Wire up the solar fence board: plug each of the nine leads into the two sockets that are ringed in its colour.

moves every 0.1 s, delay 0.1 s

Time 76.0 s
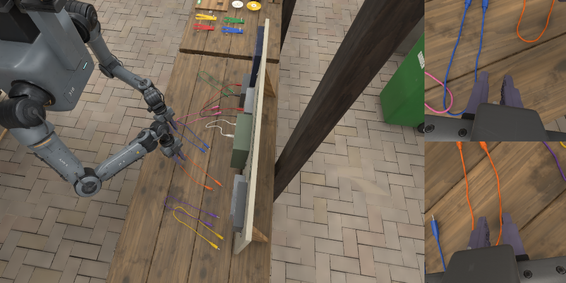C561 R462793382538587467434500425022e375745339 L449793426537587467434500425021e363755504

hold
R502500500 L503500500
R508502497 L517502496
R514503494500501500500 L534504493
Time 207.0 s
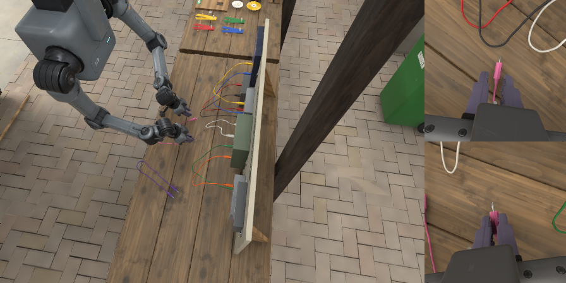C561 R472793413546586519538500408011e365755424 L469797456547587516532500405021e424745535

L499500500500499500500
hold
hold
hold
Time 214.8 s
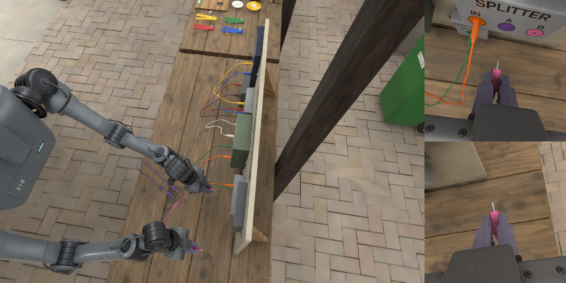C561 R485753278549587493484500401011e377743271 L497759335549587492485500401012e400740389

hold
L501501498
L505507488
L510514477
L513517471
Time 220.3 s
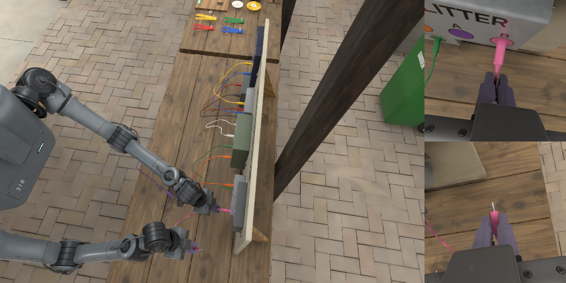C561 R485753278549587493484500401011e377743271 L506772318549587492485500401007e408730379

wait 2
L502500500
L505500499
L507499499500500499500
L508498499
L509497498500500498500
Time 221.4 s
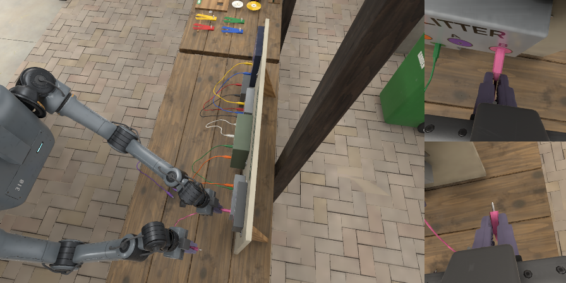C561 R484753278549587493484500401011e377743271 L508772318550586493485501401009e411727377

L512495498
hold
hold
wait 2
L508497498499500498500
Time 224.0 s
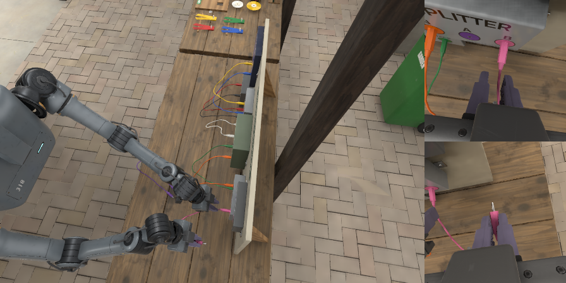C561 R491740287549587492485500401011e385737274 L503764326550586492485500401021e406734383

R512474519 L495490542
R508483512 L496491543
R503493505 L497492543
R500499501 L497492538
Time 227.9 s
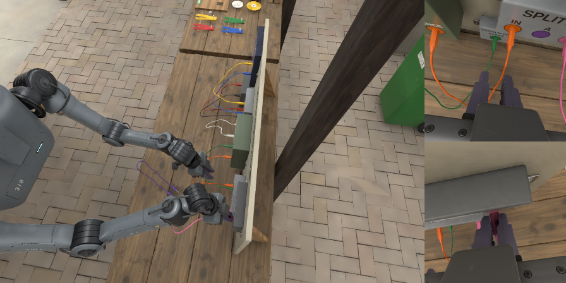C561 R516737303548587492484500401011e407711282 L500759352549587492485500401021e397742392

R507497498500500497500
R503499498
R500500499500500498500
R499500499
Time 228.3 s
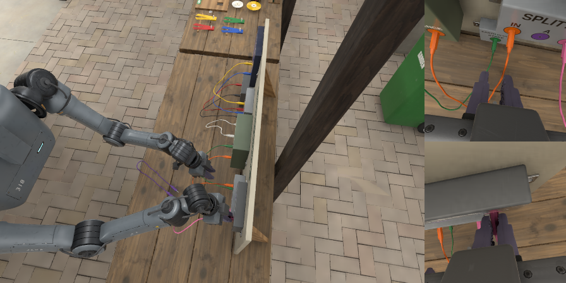C561 R516737303549587492485500401011e405713281 L501759352550586492485500401021e397742392

hold
hold
R500500499500500501510 L489509503500504500500
L477519508500509500500
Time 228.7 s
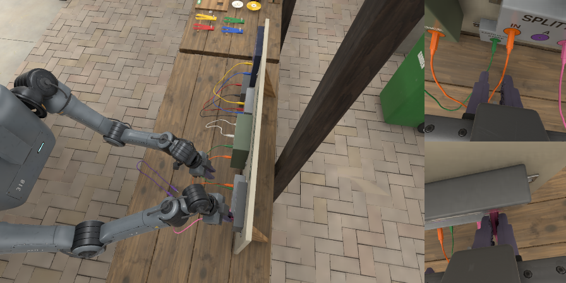C561 R516737303549587493485500401011e405713281 L497761353549586490480500402021e395743392

R500500499 L469526511500511500500
R499499499 L468527512500512500500
R490490501 L466529512500513500500
R479482504 L466530512500513500500e463512495
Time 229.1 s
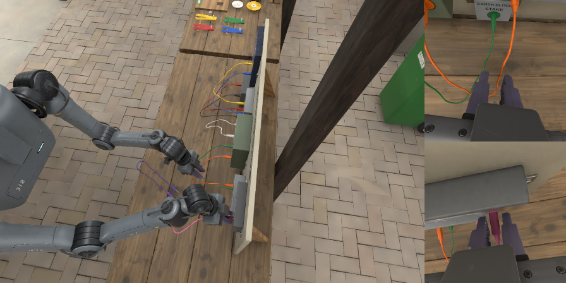C561 R514735303549587492485500401021e405714281 L485772358547586482464500407021e378751391

R465488507500501500500 L465529513500512501500
R454499509 L466528514500512501500
R449508509500502500500 L465529512500513500500
R450514510500504500500 L466529512500512500500
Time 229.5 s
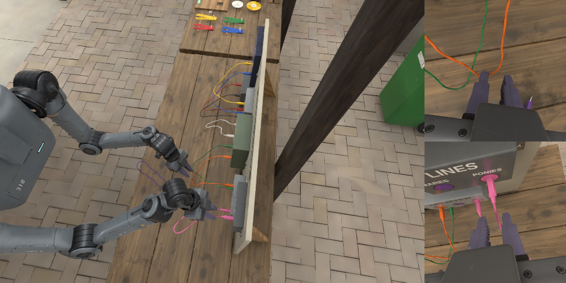C561 R496733306550586492483500401021e395728280 L469785363542586473447500415021e362755387

R453521512500506501500 L472523510500510500500
R456527513499507501500 L480517508500508500500
R457530513499507500500 L490509504
R458532514500507500500 L497503501
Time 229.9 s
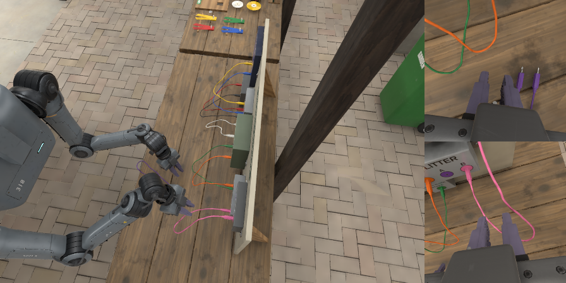C561 R473746312549586486472500404021e383739274 L460793367539586468438500422021e355755385

R462535514501509501500
R467539513500510501500
R471542513500510500500
R473544514500511500500
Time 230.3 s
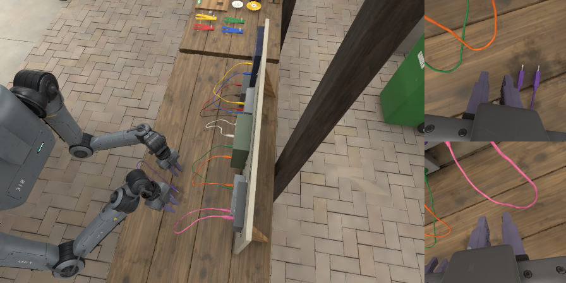C561 R459763318546586479458500409021e376743266 L460793367539586469438500422021e355755385

R473544514500511501500
R474544514501511501500
R474544513501511500500
R475542513500510500500
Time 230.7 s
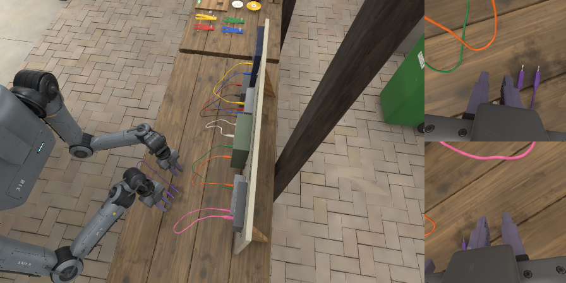C561 R448781323542587472444500417021e375743264 L460793367539586469438500422021e355755385

R478536511500509500500
R484527509500507500500
R491515505
hold
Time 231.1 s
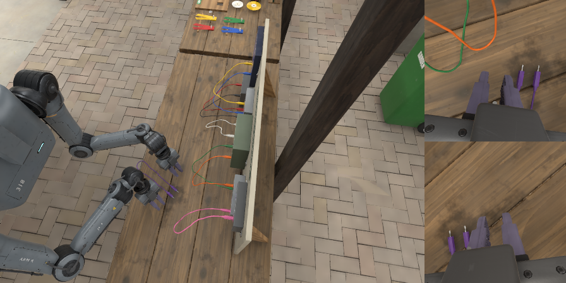C561 R441793327539586468436500423021e375744266 L460793367539586469438500422021e355755385

hold
hold
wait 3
R500500501
hold
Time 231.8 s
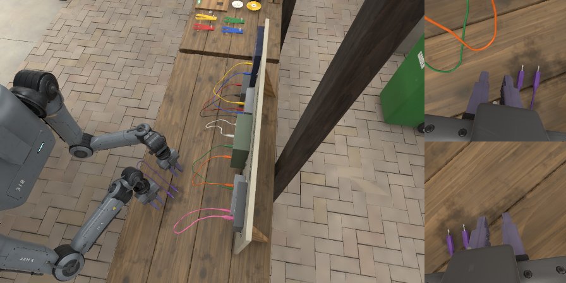C561 R441793327539586468436500423021e375744266 L460793367539586469438500422021e355755385

hold
hold
B500505500
B500517500
B500532500
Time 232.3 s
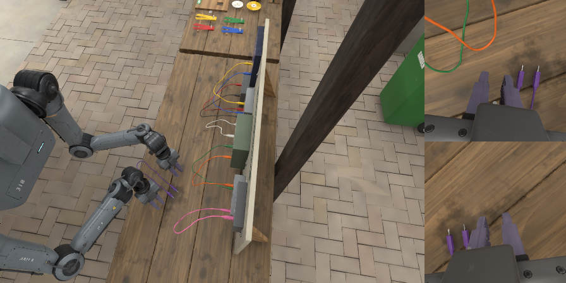C561 R441793329539586468436500423021e375744269 L460793368539586468438499422021e355755388

L501499506501500500500 B500543500
B500544500
R500500500500501500500 L500500500 B500536500
B500521500
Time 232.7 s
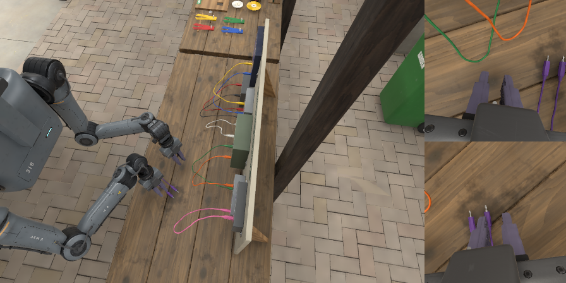C561 R444793349539587468436500423021e378744287 L463792389539587469438500422021e358755406

R500500496
hold
hold
hold
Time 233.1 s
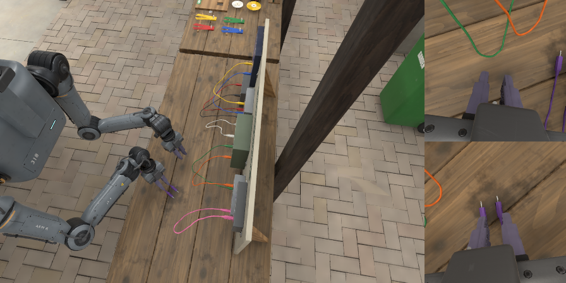C561 R445793349539586468436500423021e378744289 L463793388539587469438500422021e358755407

hold
hold
hold
hold
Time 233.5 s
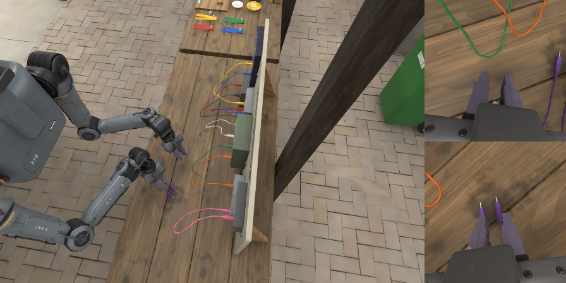C561 R445793349539586468436500423021e378744289 L463793389539587469438500422021e358755407

hold
R503512496
R507525492500499500500
R507529491
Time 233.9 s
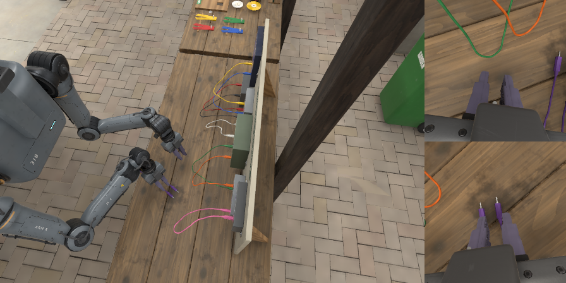C561 R446798348539586468436500423021e378744289 L463793389539587469438500422021e358755407

R506528493
R504524496
R502519498
R500512499
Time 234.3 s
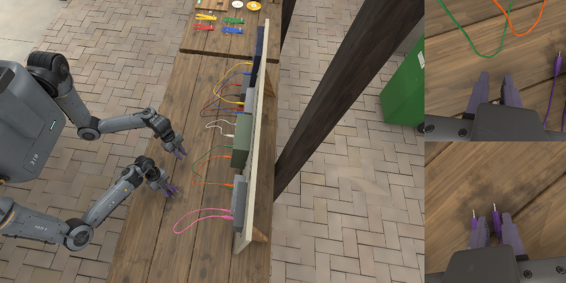C561 R448808346539586468436500423021e377745290 L463793389539587469438500422021e358755407

R500507500
hold
hold
R500500500500500500479
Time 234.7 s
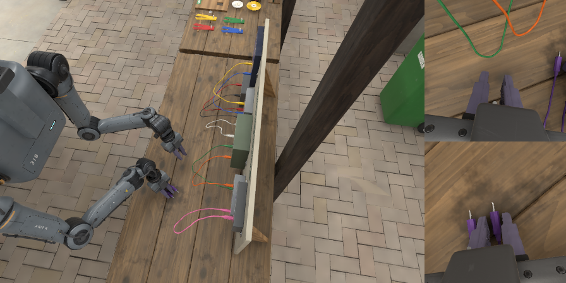C561 R448811346539586468437500423021e377745290 L463793389539587469438500422021e358755407

hold
hold
hold
hold
hold
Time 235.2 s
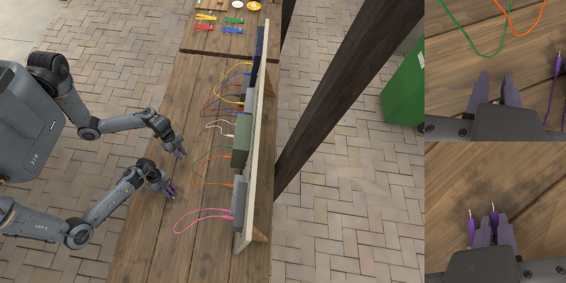C561 R448811346539586468437500423011e377745290 L463793389539587469438500422021e358755407

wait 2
R497488499
R493477496 L499500498
R488476484 L494502486
R482481472 L488504472
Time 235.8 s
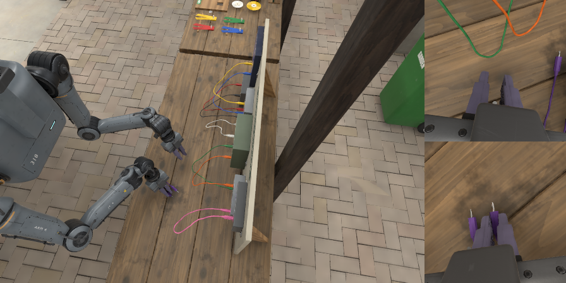C561 R446804344539587469437500423011e375745284 L463793388539587469438500422021e357755409

R478484466 L482505462500501500500
R477486463 L480506457
R479488463 L480506456500501500500
R480488465 L480505457
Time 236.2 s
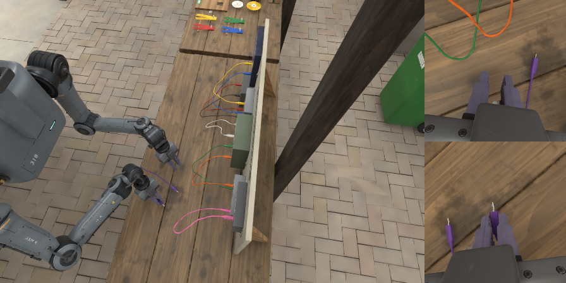C561 R437797329539586468437500423011e367744267 L455795371539587469437500422021e352756420

R483490471 L484504464
R488493478 L488503474499501500500
R494496489 L494501486
R498499497 L498501496
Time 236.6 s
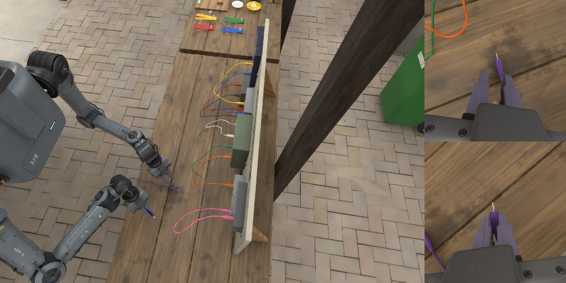C561 R430793317539586468437500423011e360741258 L449797357538587468436500423021e354756425

hold
L500500501
hold
hold
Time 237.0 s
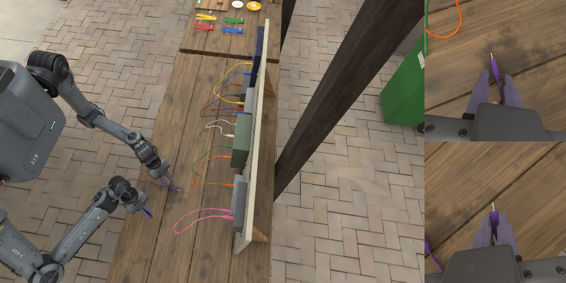C561 R430793317539586468436500423011e361741258 L449797356538587468436500423021e354756425

R500500500
hold
hold
L502503498500494500500
L505507496500488500500
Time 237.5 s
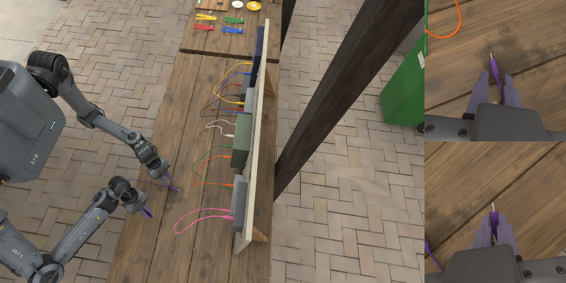C561 R430793317539586468436500423011e360741258 L449798356540587470441500419021e355756426

L506509496500484500500
L506509495500482500500
R500500499 L505511495501482500500
L505513496500483500500
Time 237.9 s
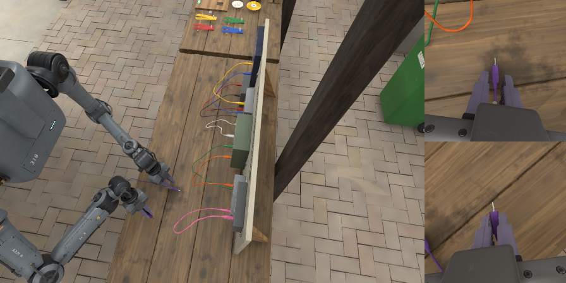C561 R430793317539586468437500423011e360741258 L452802354546587481461500408021e366755432

L505517498500489500500
L503521499
L501516499
L500510500
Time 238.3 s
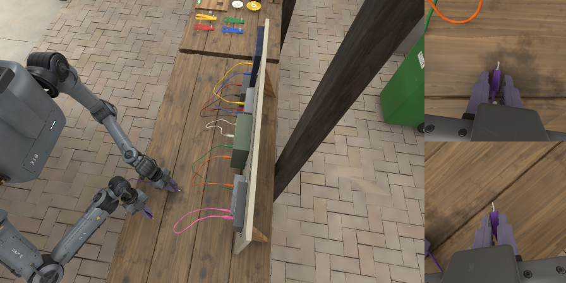C561 R430793317539586468436500423011e360741258 L453810353547587486470500404021e369754430

hold
hold
L500500499
L500500499500500500480
hold
